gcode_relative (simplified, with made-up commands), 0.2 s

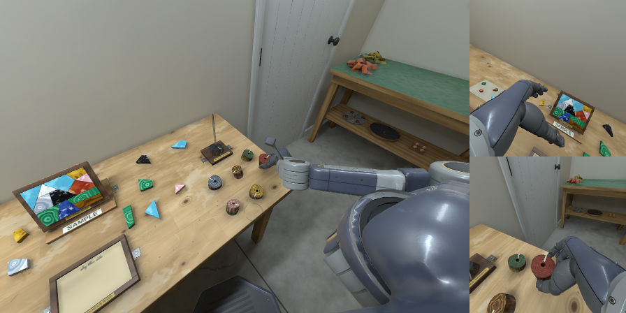R 471 -306 882, 55 29 -78, 47 -88 0, 33, tips 14 11 124, 15 73 125, 6 45 62, -10 43 56, -22 42 50. L 361 421 1086, 66 -38 -64, -50 -87 0, 96, tips 15 12 123, 21 -106 124, 4 -106 125, -13 -107 122, -28 -104 102. Base. Head -21 48. Camera 106 -29 1396, 62 -24 -74, -36 -93 0

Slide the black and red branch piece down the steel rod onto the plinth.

T1 G91 G1 X-0.4 Y-1.0 Z-6.7 A2.4 B-4.3 C-1.8 S17.5
